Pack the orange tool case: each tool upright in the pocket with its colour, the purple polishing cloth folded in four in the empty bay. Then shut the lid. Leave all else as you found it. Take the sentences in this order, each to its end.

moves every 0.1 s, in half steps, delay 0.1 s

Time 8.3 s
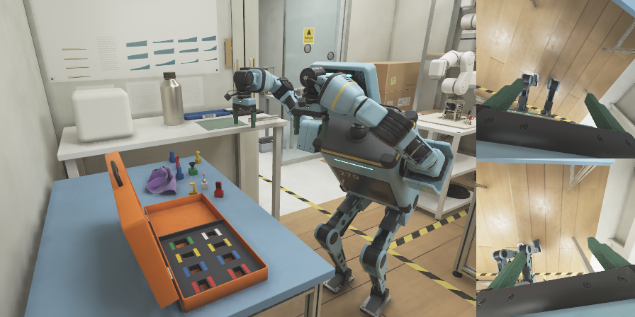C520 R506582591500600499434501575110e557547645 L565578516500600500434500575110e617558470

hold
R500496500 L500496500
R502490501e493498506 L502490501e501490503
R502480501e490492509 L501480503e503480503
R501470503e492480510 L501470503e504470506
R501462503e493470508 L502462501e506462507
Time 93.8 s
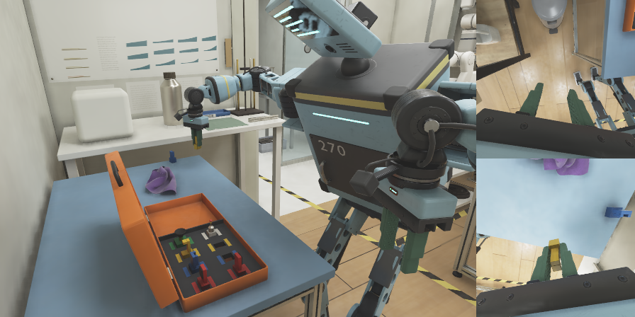C520 R453596559499600501420499560017e525529585 L558577342500600500489500599044e632533322

R522500395498508500500e473512492
R522500395498508500500e469518492
R522500397500510500500
R522500397500510500500
R522500397498508498500
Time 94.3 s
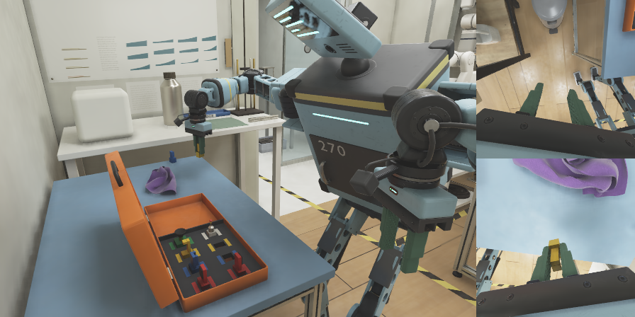C520 R459596531499600501426499567017e517531583 L558577342500600500489500599044e632533322

R522500397498508498500
R522500397500510500500
R522500397500510500500
R522500397498510500500
R522500397498510500500
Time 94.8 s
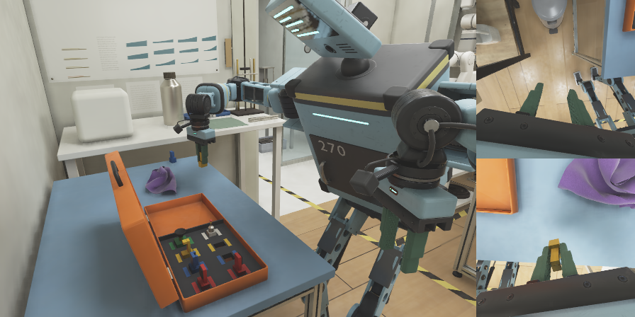C520 R465596503500600501432499573017e500538574 L558577342500600500489500599044e632533322

R522500397500508500500
R522500397500508500500e428534420
R522500397500510500500
R520498397498510500500
R522500397498510500500
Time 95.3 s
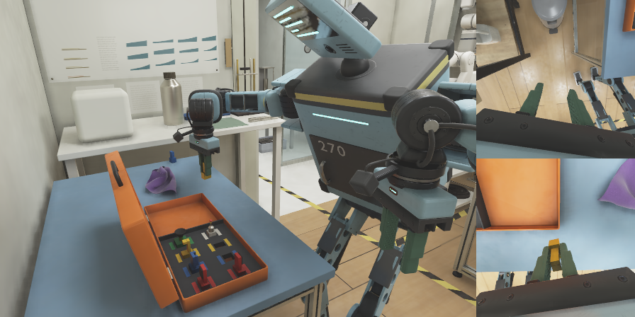C520 R471596475500600501438499579017e480548554 L558577342500600500489500599044e632533322

R522500397500508500500
R522500397500508500500
R522500397498510502500
R522500397498510502500e478508394
R522500397500508500500
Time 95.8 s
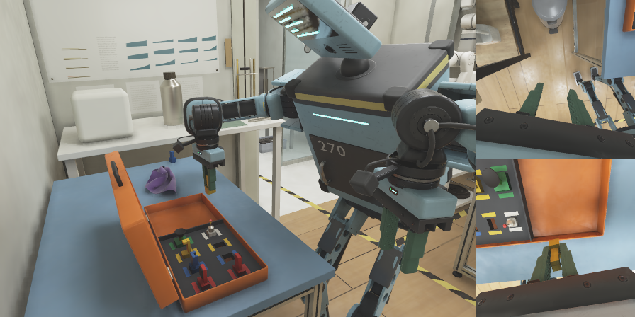C520 R477596447500600501445499584017e468555525 L558577342500600500489500599044e632533322

R522498397500508500500
R522500399498510500500
R522502399498510500500
R521514403498508500500
R519530413498508502500e516508417
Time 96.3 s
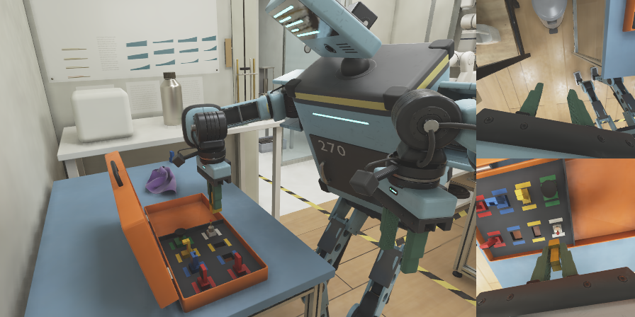C520 R483596419501600501453499588017e467557496 L558577342500600500489500599044e632533322

R512552447e514518453
R504566480e509528487
R500562500
R498546502
R498526500
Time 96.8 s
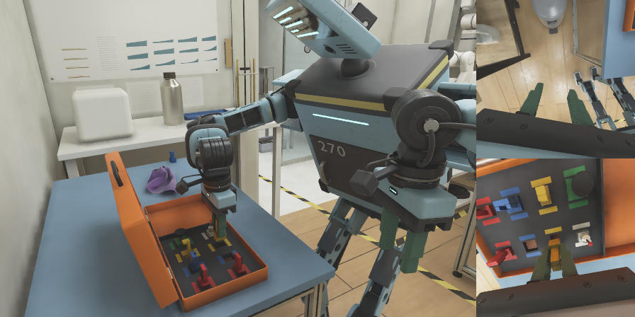C520 R485610410500600500455500590017e470562485 L558577342500600500489500599044e632533322

hold
hold
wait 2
R500502502
R500506502
R500508500
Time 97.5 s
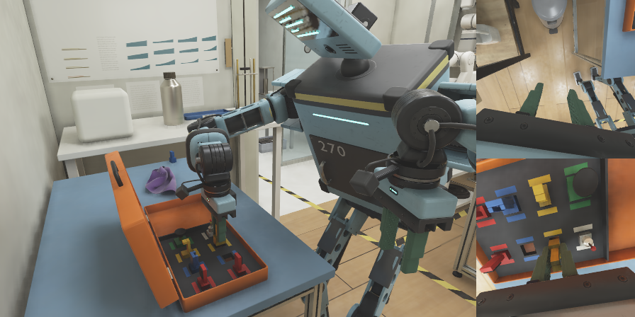C520 R484613410500600500455500590017e470564486 L558577342500600500489500599044e632533322

R500508500
R500508500
R500510500
R500512500
R500510500
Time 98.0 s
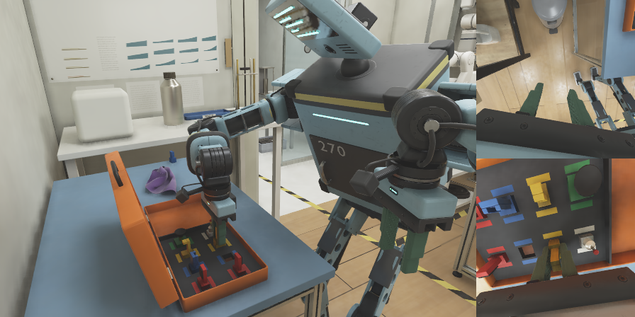C520 R484615410500600500455500590017e471565486 L558577342500600500489500599044e632533322

R500508500
R500506500
hold
hold
hold
R500500500500500500510
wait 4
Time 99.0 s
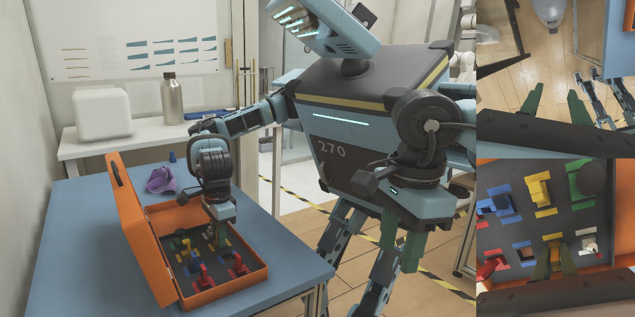C520 R484617410500600500455500590017e471566486 L558577342500600500489500599044e632533322

hold
hold
hold
R500488500
R500466500
